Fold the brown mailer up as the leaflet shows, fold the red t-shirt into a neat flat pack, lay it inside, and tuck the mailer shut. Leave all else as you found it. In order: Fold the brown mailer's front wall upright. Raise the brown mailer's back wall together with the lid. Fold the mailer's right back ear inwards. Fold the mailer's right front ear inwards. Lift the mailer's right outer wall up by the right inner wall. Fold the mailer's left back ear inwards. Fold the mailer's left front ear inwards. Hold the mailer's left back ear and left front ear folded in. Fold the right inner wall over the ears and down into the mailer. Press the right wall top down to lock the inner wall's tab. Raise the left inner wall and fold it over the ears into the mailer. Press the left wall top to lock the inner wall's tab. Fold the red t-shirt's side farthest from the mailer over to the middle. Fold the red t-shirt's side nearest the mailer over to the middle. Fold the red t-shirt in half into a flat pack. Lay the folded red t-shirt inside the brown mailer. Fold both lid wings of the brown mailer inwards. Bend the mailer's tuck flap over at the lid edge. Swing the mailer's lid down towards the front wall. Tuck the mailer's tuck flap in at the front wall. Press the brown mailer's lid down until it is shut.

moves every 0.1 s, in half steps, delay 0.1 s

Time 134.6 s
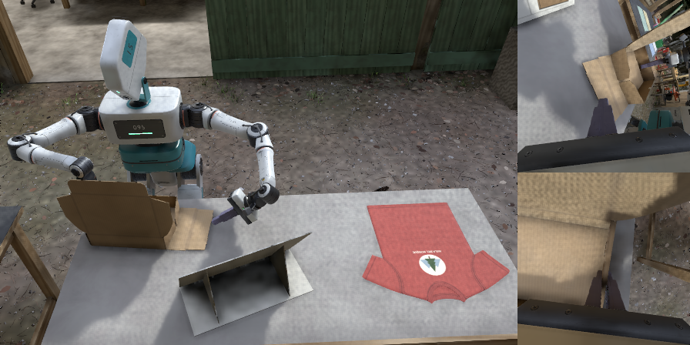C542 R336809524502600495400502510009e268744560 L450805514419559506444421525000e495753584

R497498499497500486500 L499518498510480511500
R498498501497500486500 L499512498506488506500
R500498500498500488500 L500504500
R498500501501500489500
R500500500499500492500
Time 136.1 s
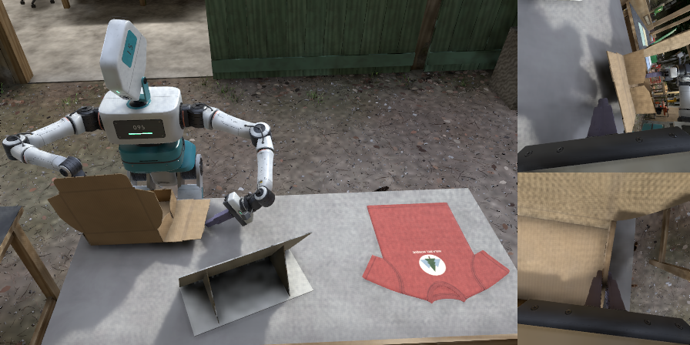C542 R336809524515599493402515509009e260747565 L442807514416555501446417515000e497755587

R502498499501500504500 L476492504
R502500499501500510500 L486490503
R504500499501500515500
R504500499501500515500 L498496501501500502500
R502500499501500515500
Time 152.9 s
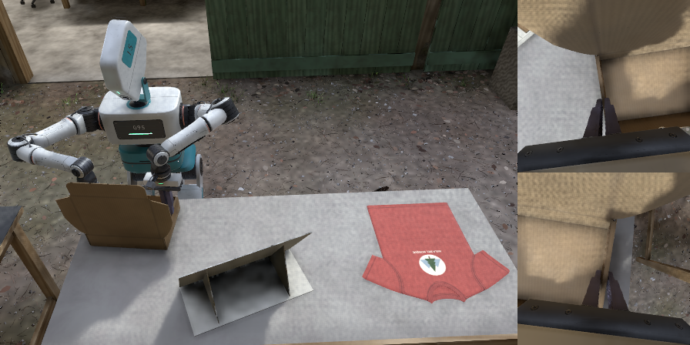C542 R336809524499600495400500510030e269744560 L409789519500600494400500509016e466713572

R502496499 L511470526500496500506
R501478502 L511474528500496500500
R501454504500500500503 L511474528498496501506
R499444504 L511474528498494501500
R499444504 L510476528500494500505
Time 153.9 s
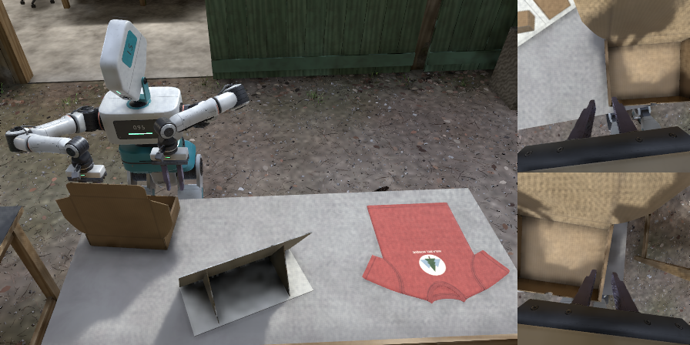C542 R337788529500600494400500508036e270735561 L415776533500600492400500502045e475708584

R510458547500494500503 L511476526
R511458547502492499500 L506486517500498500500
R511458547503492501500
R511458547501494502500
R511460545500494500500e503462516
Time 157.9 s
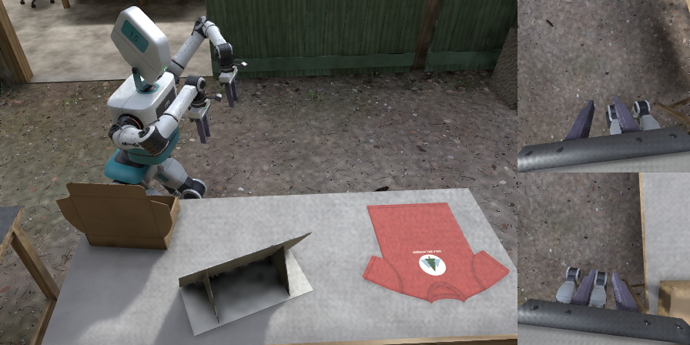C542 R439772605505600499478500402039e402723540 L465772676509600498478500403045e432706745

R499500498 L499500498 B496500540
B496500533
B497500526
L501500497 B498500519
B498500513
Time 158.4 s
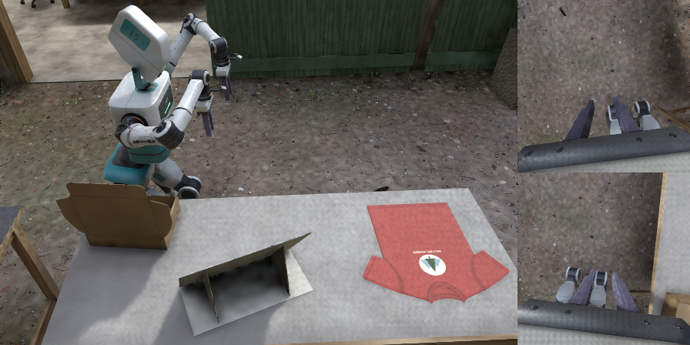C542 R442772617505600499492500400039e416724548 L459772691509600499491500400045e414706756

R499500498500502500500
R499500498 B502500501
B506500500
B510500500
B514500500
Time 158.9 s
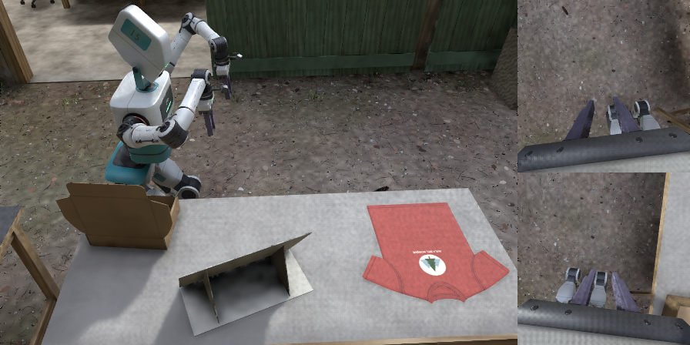C542 R444772618505600499492500400039e418723549 L460772692509600499492500400045e414706756

B519500500
B523500500
B528500500
B532500501
B536500501
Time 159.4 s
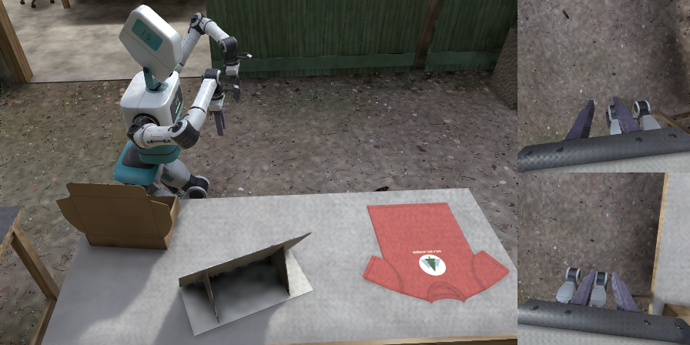C542 R458772617505600499492500400039e433724548 L474772691509600500492500400045e429706755

B539500500
B543500500
B546500500
B550500500
B553500500
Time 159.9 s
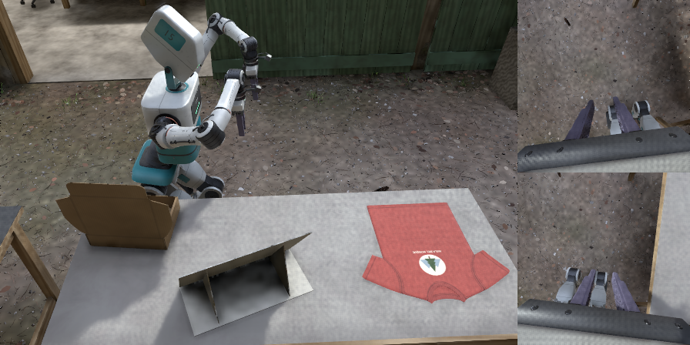C542 R483772615505600499492500400039e458724546 L498772689509600500492500400045e453706753

B556500501
B559500501
B562500500
B564500500
B566500500
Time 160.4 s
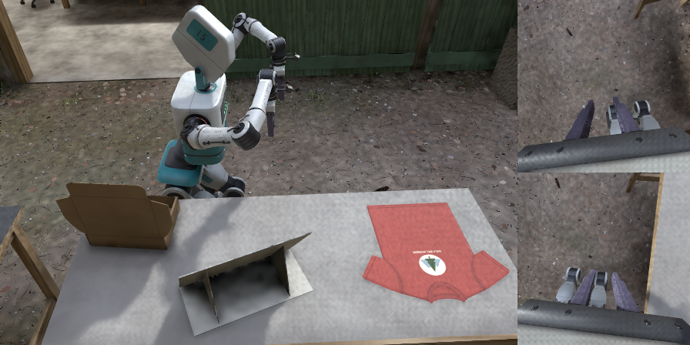C542 R513772613505600499492500400039e484724544 L528772687509600500492500400045e479706752

B568500500
B570500500
B571500501
B572500501
B572500500
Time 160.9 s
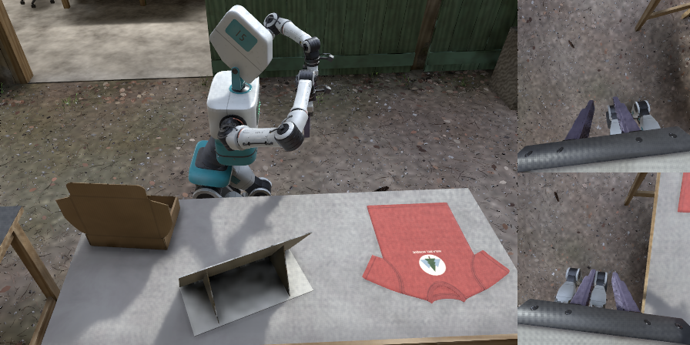C542 R551772610505600499492500400039e522724541 L567772684509600500493500400045e517706749

B573500500
B574500501
B574500501
B573500500
B572500500
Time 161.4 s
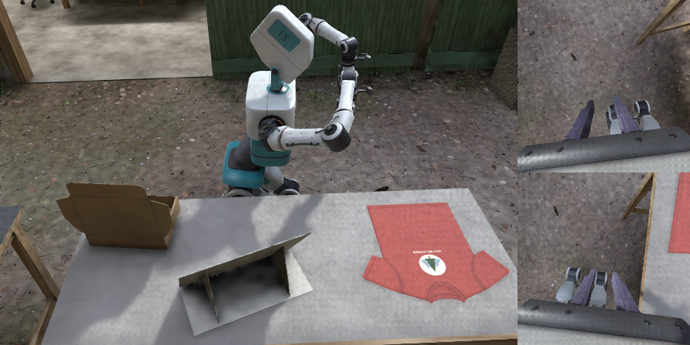C542 R592772607505600499493500400039e563724539 L608772681509600500493500400045e558706746

B572500500
B571500501
B570500501
B568500500
B566500500
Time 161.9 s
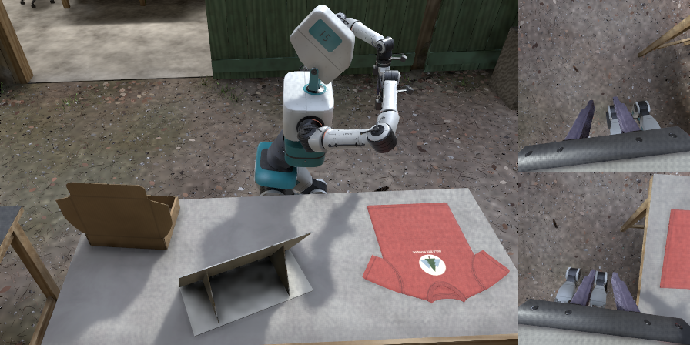C542 R632772605505600499493500400039e603724536 L647772679509600500493500400045e597706743

B564501500
B562500500
B559500500
B556500501
B553500501
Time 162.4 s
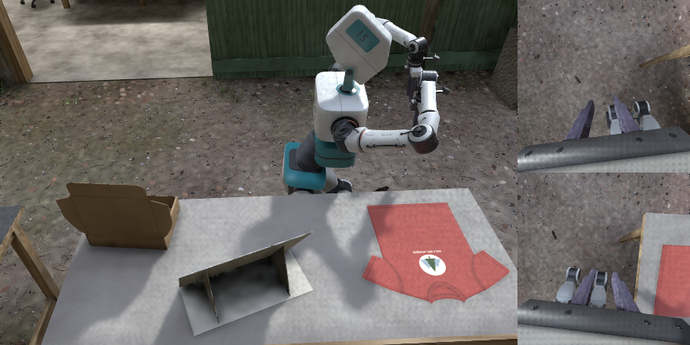C542 R670772602505600499493500400039e645724533 L685772676509600500493500400045e639706741

B550500500
B547500500
B543500500
B539500500
B535500500
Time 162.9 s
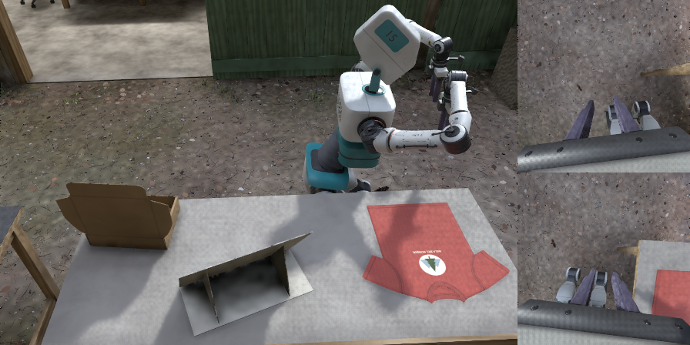C542 R693772601505600499493500400039e666724532 L708772675509600500493500400045e660706739

B532500501
B528500501
B523500500
B519500500
B515500500
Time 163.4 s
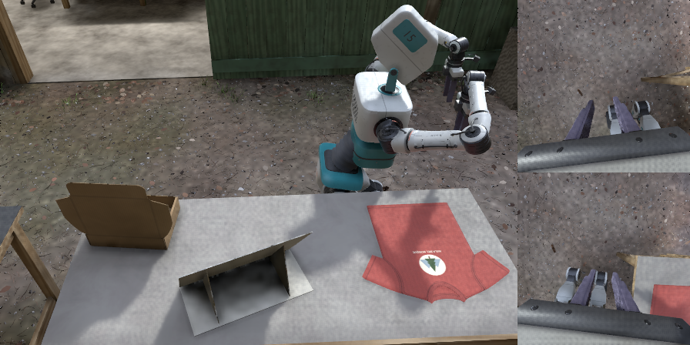C542 R709772600505600499493500400039e683724531 L723772674509600500493500400045e676706738

B510500500
B505500500
hold
hold
hold
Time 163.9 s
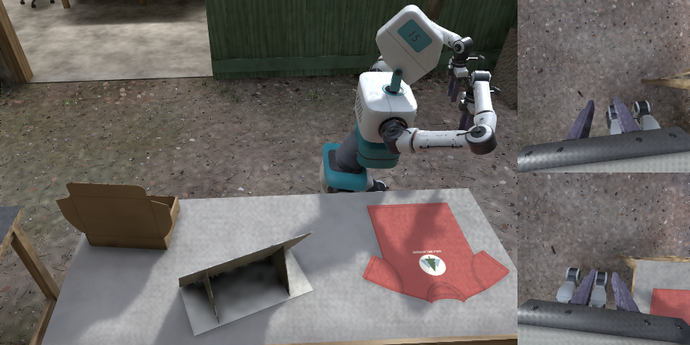C542 R712772600505600499493500400039e688724531 L727772674509600500493500400045e681706738

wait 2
B500500497
B501500492
B502500485
B504500477
B504500470
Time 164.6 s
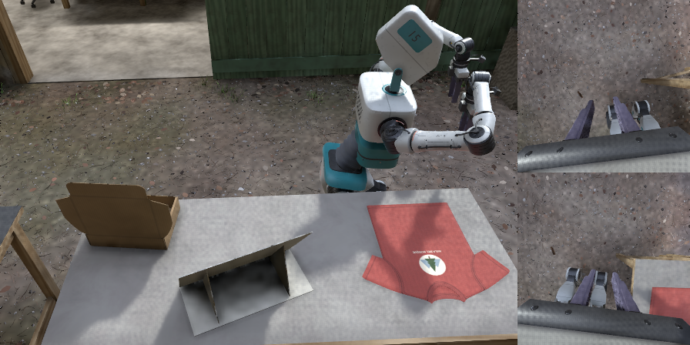C542 R711772597505600499490500401039e684724528 L729772670509600499490500401045e686706735

L501500497 B505500464
R499500498 B506500458
B507500452
B507499446
B508499441
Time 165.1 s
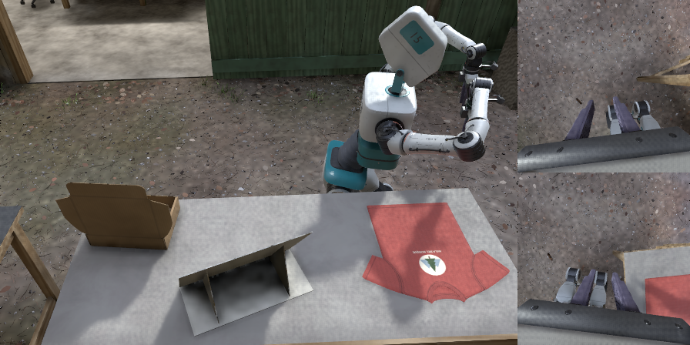C542 R707772583505600498474500403039e668724518 L736772653509600498474500403045e706706722

B509499437
R500500500 B509500433
B509500428
B510499425
L499500498 B511499423
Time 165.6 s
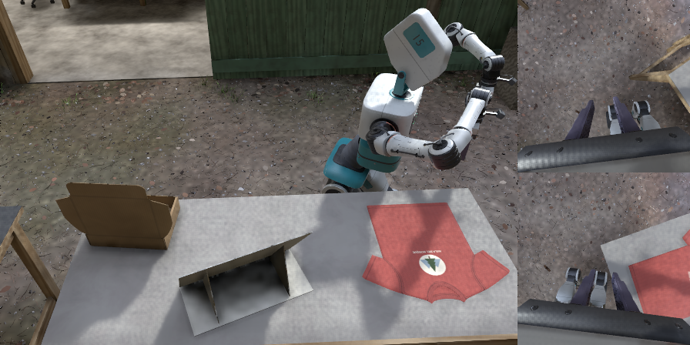C542 R697772564505600497453500412039e646724511 L742772626508600496453500412045e726706703

B511499421
B511499419
R498500501 B511499418
B511499417
B511499418
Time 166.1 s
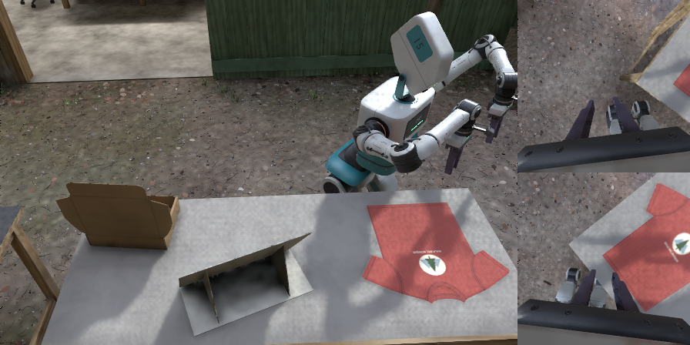C542 R678772543504600496428500431039e613724509 L739772588507600494428500430045e748706666

B511499419
B511500420
B510500422
B510499425
B510499429
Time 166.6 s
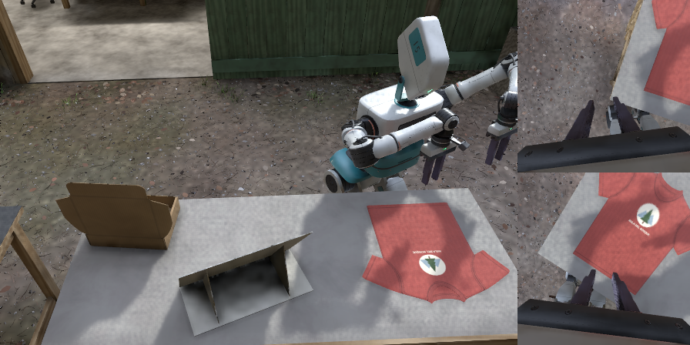C542 R650772529502600495409500459039e575724519 L723772551504600492409500459045e757706618

B509499432
B509500436
B508500441
B507500447
B507499452
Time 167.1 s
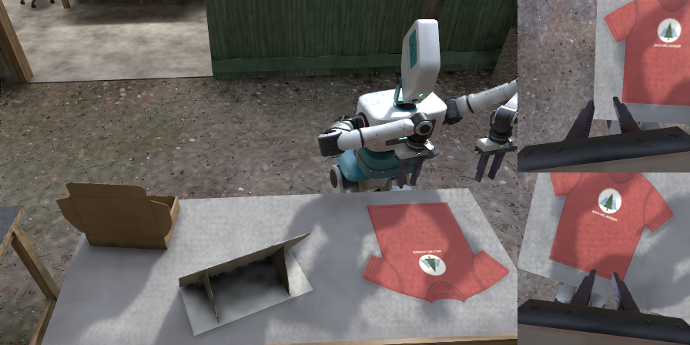C542 R630772525501600495402500481039e557724531 L705772530502600491402500481045e755706591

L501500502 B506499458
B505500464
R502500499 B504500470
B503500477
B502500484
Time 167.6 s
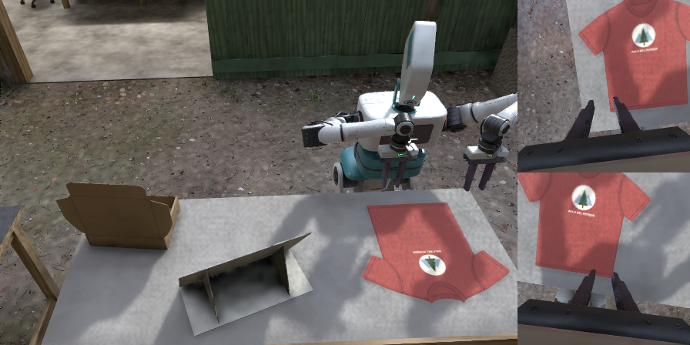C542 R616772525500600495400500496039e544724542 L691772518501600491400500496045e750706570

L503500501 B501500491
hold
hold
hold
hold
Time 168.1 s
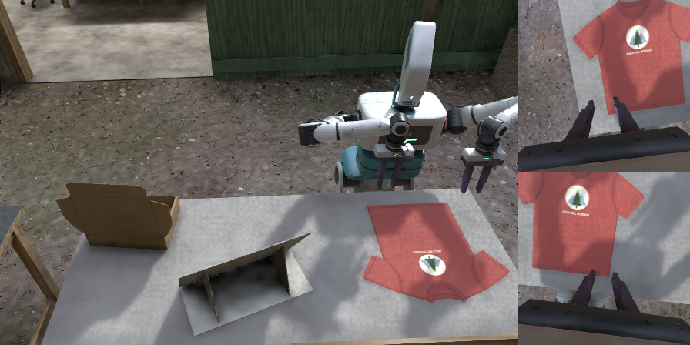C542 R613772525500600495400500499039e542724544 L688772516500600491400500499045e748706567

R530516507 L509518472498500501500
R559530514502500499503 L517534444494500502500
R570536514504498501500 L523542431494500500500
R568536515 L521540432492500501500
R566536516502500499500 L518538433492500501500
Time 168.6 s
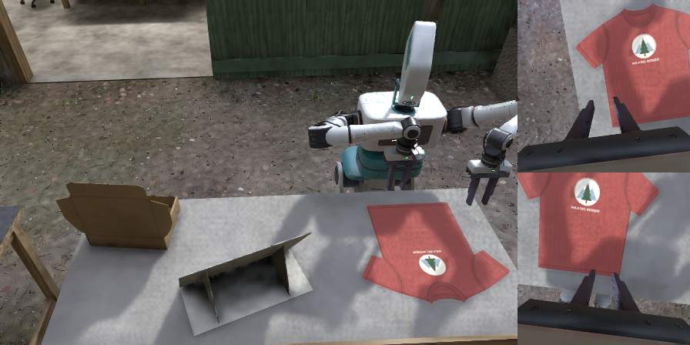C542 R625778528499600497400499499040e550723540 L692779504500599487400500499045e749709563

R563532513504500499500 L520536439492500501500
R539520508e533516480 L513522462
Re508528485
R501500502e502532487 L497500499
R520510504e520516489 L504512480498500501500e496502495
